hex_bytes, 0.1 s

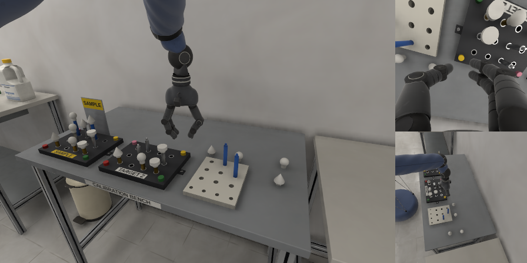R -62 349 686, -3 100 1, -98 -3 17, 35, tips 0 -30 176, 15 28 178, -15 29 179. Base. Camera 462, -1 45 89, 100 2 0

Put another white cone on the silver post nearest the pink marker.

7926E8835800800800C41800800800800800800800800800800800800
